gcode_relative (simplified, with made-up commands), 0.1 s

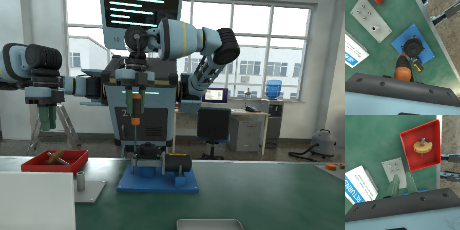R 434 -253 187, 1 0 -100, -100 2 -1, 19. L 438 20 249, 0 0 -100, -61 79 0, 29. Base. Camera 995 108 318, -99 5 -15, 5 100 4

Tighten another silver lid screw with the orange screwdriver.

T2 G91 G1 X-0.3 Y1.6 Z-0.9 A0.1 B0.2 C-12.5 S0.4
